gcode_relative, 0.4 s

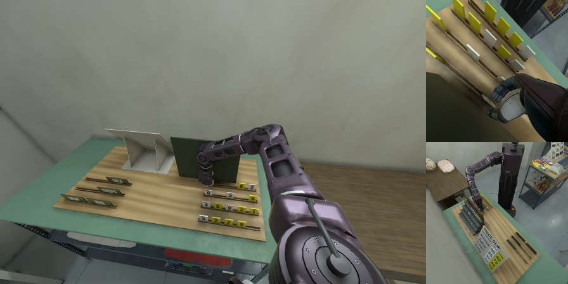R 492 -309 82, 42 -41 -81, -58 56 -59, 18, tips 13 24 104, 20 55 105, 6 54 105, -8 33 56, -18 33 50. Base. Camera 120 -54 683, 63 -46 -63, -59 -81 0

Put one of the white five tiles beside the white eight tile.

G91 G1 X1.6 Y0.1 Z-26.7 A0.0 B0.0 C0.0 S17.4
